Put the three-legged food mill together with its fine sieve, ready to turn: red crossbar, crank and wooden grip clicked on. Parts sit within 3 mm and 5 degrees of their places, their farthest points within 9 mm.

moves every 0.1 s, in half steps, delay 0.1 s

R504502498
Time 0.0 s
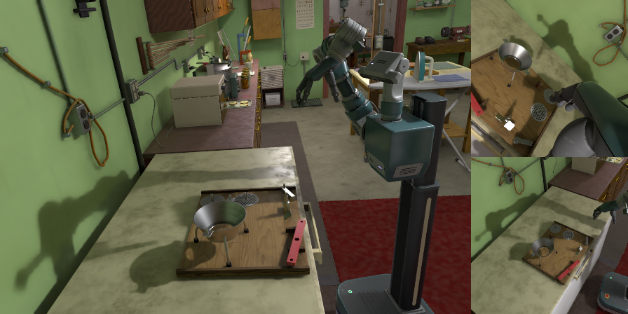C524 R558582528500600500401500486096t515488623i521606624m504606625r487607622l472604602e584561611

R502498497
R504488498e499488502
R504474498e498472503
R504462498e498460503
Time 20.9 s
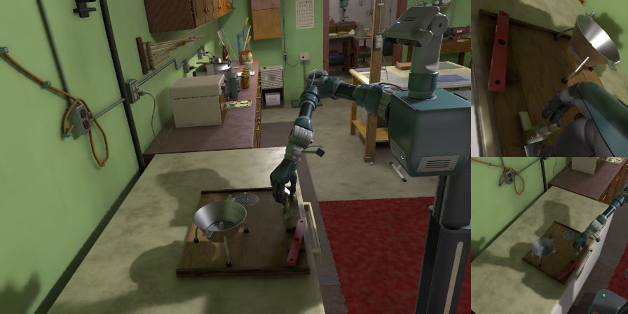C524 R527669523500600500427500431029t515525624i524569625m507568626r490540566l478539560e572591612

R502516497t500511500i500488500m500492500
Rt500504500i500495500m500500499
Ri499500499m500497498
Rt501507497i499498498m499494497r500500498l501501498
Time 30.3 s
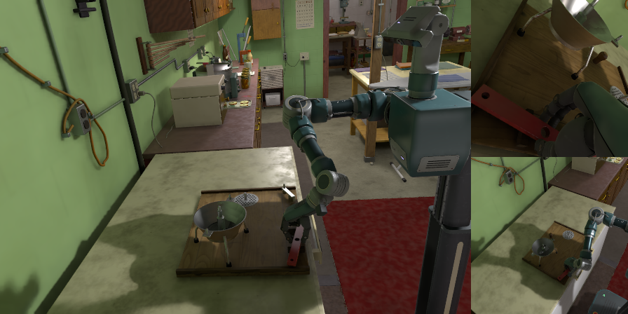C524 R529675474500600500405500530022t515527625i524564625m507565626r490540566l479539559e542597543

Rt501511497i499496499r500500497l500500497
Rt501511497i499493498m499492497r500500497
Rl501500498
Rm500493498r500500497l501501498
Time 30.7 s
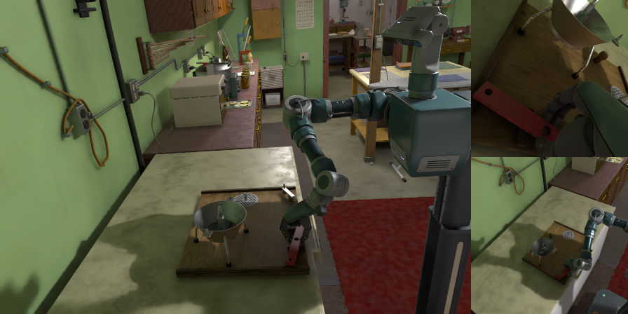C524 R529675474500600500405500530020t515529624i523565625m506565625r491540562l479540556e542597543

Rr500500497l500501498
R501498498
R501484498r499501497l500500498
R498464499
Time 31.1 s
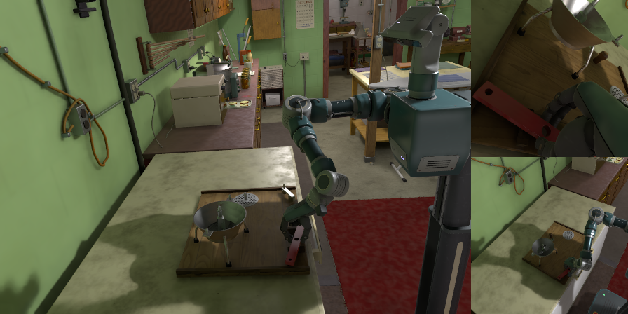C524 R529674474500600500405500530020t515529624i523565625m506565625r490540559l479541553e542596543

R487438500t500511497i500494499l500501498
R472418504
R450414508500502500500r500501499
R431422509
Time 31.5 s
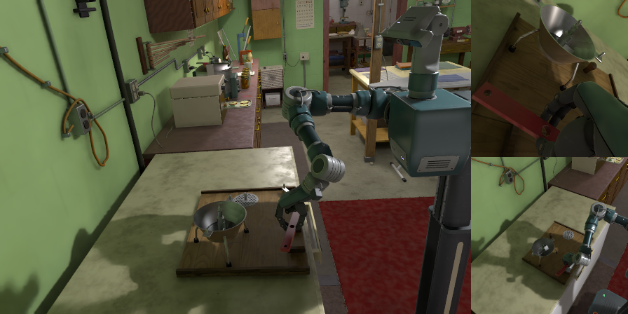C524 R523658475500600500405500531020t515529624i524565625m506565625r490541557l478541552e542587547

R416436510
R406448510r500502499
R402456512
R399458512
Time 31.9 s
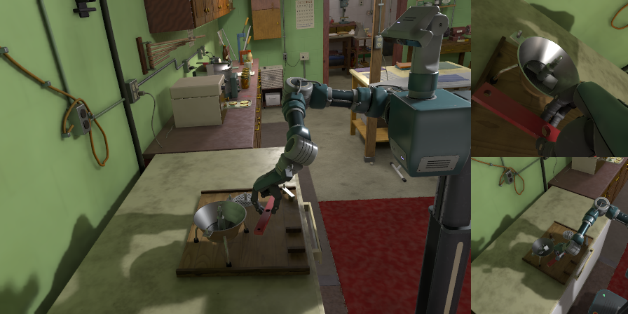C524 R503646478501600500405501531020t515529624i524565625m506565625r490543556l478542551e543582550

R400460511499502502500
R400462511
R403470510
R412482512
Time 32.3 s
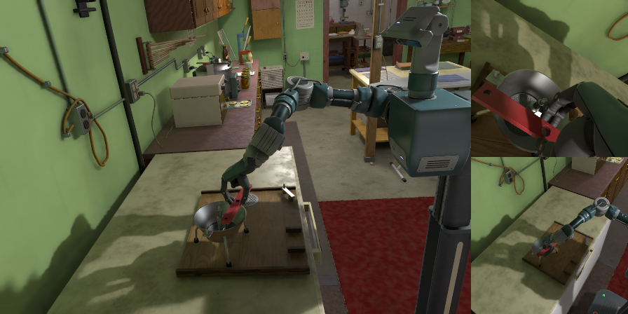C524 R481638480501600500405501532020t515529624i524565625m506565625r490543556l478542551e543581547

R438502506500500503500
R468516503
R490516500
hold
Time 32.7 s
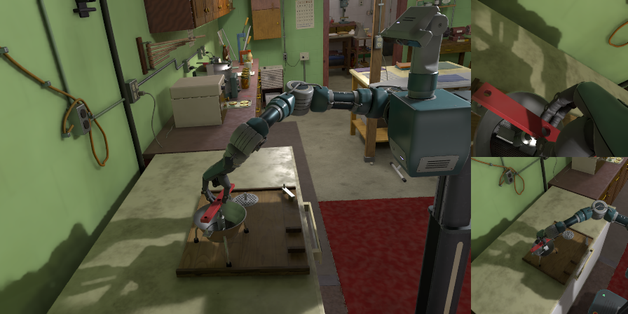C524 R471639481500600500405500532020t515529624i524565625m506565625r490543556l478542551e543584543

hold
hold
R501506498
R501512496500498500500e497520498
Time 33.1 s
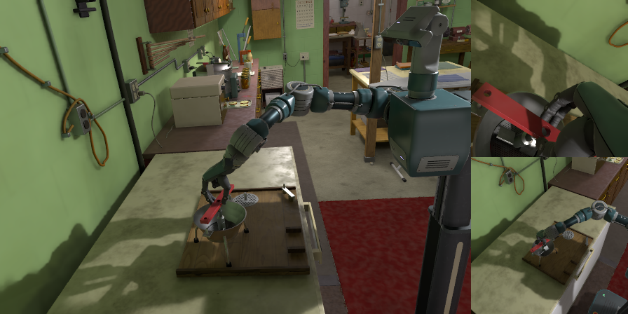C524 R471639481500600500405500532020t515529624i524565625m506565625r490543556l478542551e543584543

R502520497e494530498
R503526500e498524503
R503524500
R503522500
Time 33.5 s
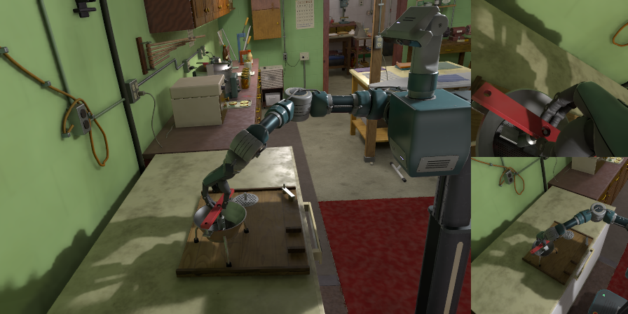C524 R471644481500600500405500531020t515529624i524565625m506565625r490543556l478542551e542590543

R503524500
R503526500
R503518500
hold
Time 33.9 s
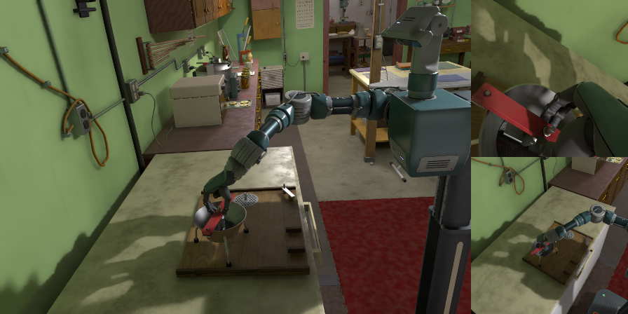C524 R471649481500600500405500531020t515529624i524565625m506565625r490543556l478542551e542592543

hold
Rt500506499i499497499m500497499
R503500500t500499500i500499500m500499500
R503498500i500501500m500501500
R503496500t500499500i500502500m500502500
R505486506t500498500i500503500m500502500
R505476516t500497500i500503500m500503500
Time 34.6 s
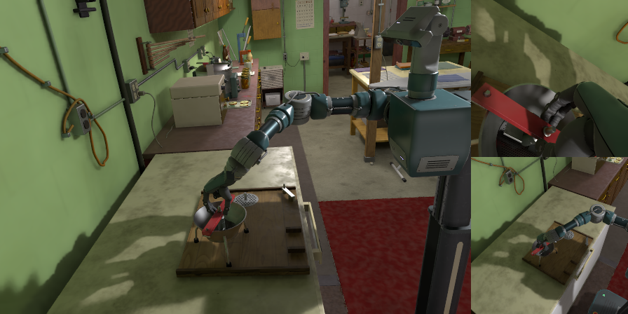C524 R471648481500600500405500531024t515527624i524567625m506567626r490543556l478542551e542591544

R490478527t500495500i500505500m500506500r500498504l500499502
R474488528l500498505
R476502519t500497500i500503500r500498507l500499504
R487516510
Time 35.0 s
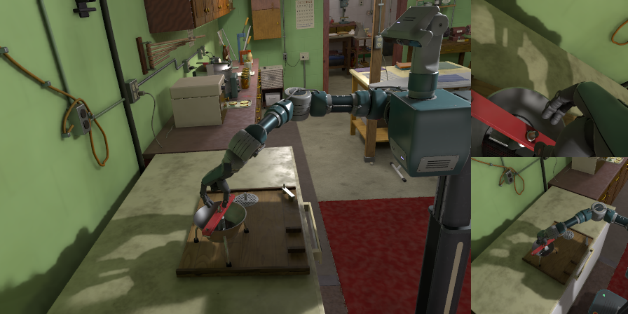C524 R468644486500600500405500531034t515523624i524572625m506572626r490541559l478540555e542590546

R498524503r500500504l500500502
R502524501r500500502
R503528500r500500502
R503534500t500499501l501500502
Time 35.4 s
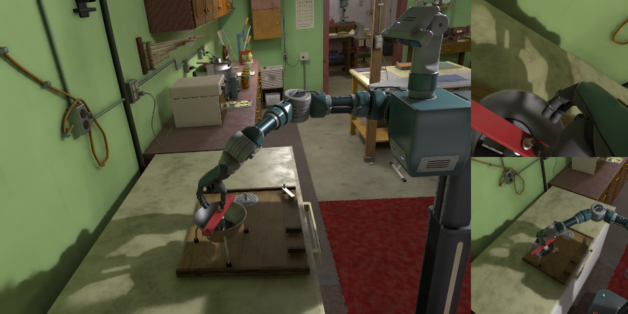C524 R467646487500600499405500531036t515522624i524572626m506573626r490541564l478540557e542592546

R503536500
Rt501498501r500500501
Rl500499501
hold
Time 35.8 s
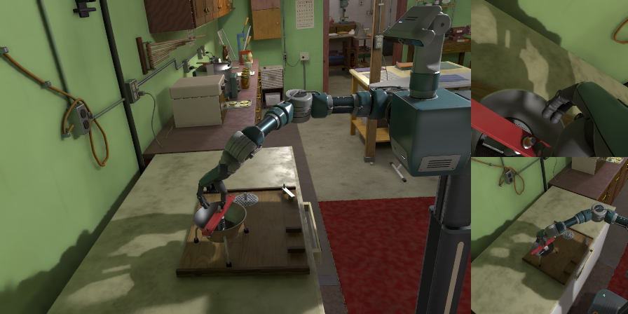C524 R467647487501600498405501531035t515523624i524572626m506573626r490541566l479540559e542592546

R501532498t500497502
R501518498
R504500501503496502500t500497502
R514470508503488502500
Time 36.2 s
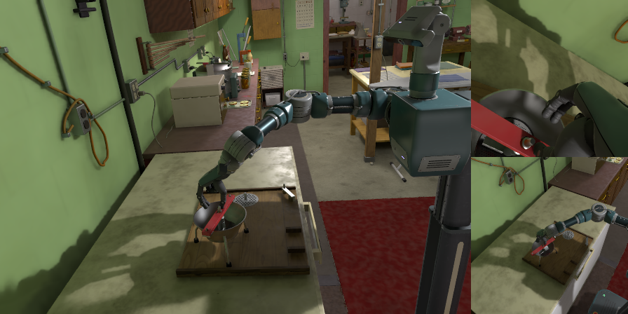C524 R467646487501600499405502531035t515522625i524572626m506573626r490540566l478539559e542591547

R529442519502482504500t499495501i500502500m500502500
R554442538500474503500t500498500
R574470555502468501500t500500499
R581502562500468500500
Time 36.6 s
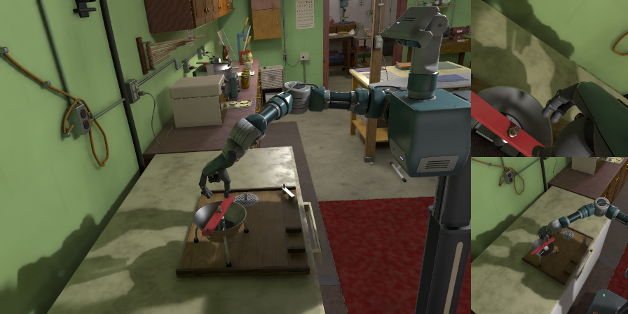C524 R474637493500600500401500516041t515518626i524574626m506575626r490540566l478539559e545584564

R581524562498468499500
R579534561501468498500
R579538561501470498500
R580538559500472500500
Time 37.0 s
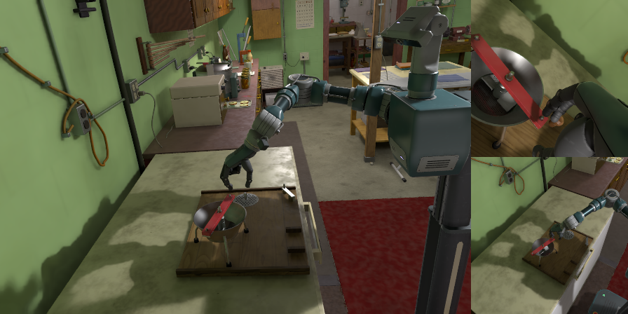C524 R491641507499600500400499492040t515519625i524574626m506575626r490540566l478539559e553586588

R580538559498470499500
R580538559500470497500
R579538561501472498500
R578536560500472500500
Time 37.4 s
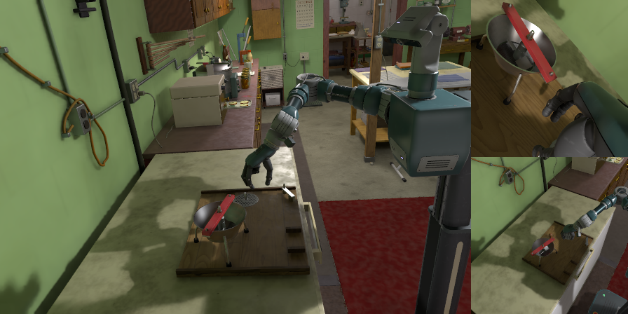C524 R508649521500600500404500470040t515519625i524574626m506575626r490540566l478539559e567591607

R579538558500470500500
R579540558501470498500
R576544556501472498500
R569550551500476500500
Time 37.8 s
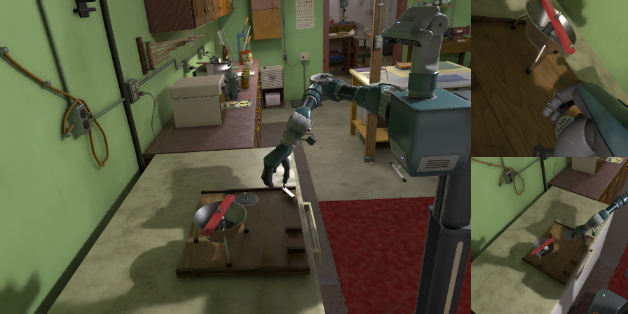C524 R525657534499600500413500450040t515519625i524574626m506575626r490540566l478539559e586596621

R556552542500480500500
R535548526501486498500
R517538510
R504522501500498500500
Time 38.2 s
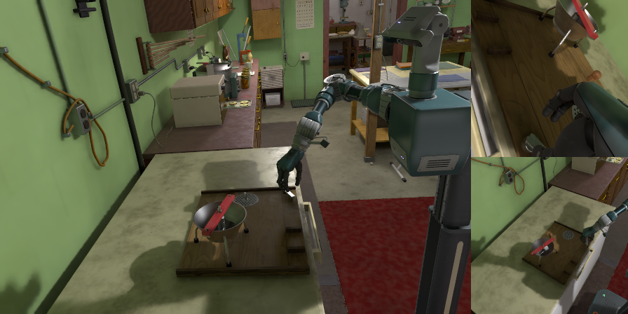C524 R535667542500600500420500439040t515519625i524574626m506575626r490540566l478539559e596600626

R501510498
hold
hold
R500510503t500501500i500499500m500499500
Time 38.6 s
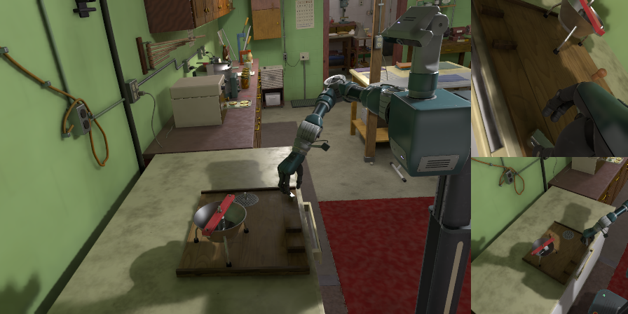C524 R535669542500600500421500439040t515519625i524574626m506575626r490540566l478539559e596600626

R500520507
R500530507
R500536503t500503500i500497500m500497500
R500534500t500509500i500492500m500491500
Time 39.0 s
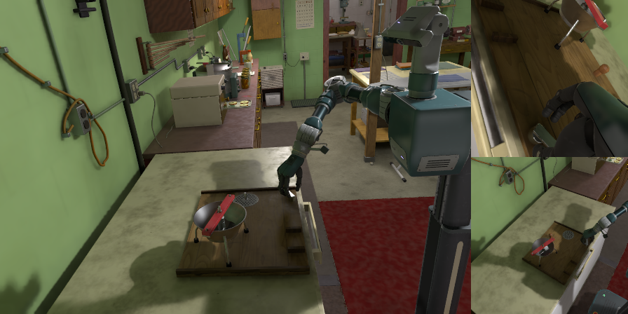C524 R534675544500600500421500439038t515520625i524573626m506573626r490540566l478539559e596602626

R501526498t500512500i500488500m500487500
R502514497500500500500t500512500i500487500m500487500e497496498
Rt500502499i500498499m500498499
Rt501508497i499498498m500498497r500500499l501500499
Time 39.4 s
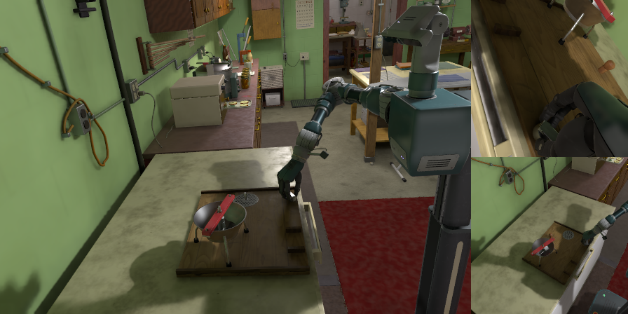C524 R534678544500600500421500439020t515528625i524563626m506563626r490540566l478539559e595602625

Rt501515495i499496498m500496497r500500497l501500497
Rt502516495i499493498m500494497
Ri499492498m499493498r500500497l501500497
Rt501514496m499492497r500500497l501500497
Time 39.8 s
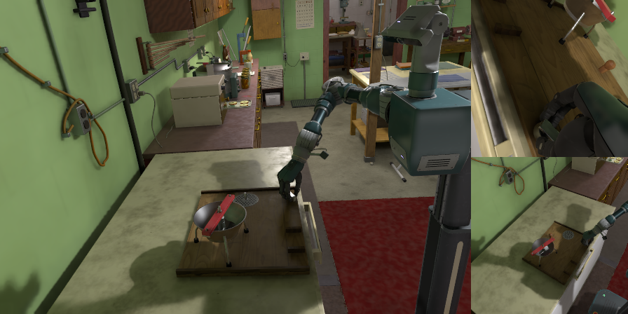C524 R534678544500600500421500439018t516531624i524564625m506564625r490540563l479539556e595603625

Ri498491497r500500497
Rr500500497l500500498
hold
Ri499492498r500501497l500501498
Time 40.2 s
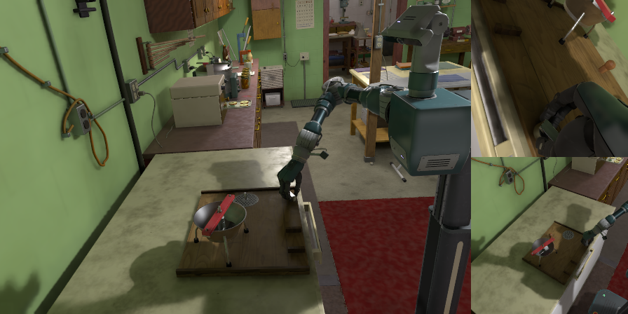C524 R534678544500600500421500439018t515530624i524564625m506563625r491540559l479539553e595603625

hold
hold
Rm500494498r499501498l500501499
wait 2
R501484496r500502499l500501499
R494464491
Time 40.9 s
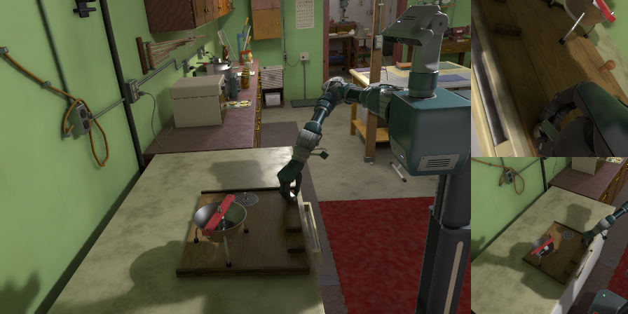C524 R534678544500600500421500439018t515530624i524564625m506563625r490542556l479541551e595602625

R479444475500502500500
R462434457500504500500
R444436441500506500500
R434444431500506500500e418466452
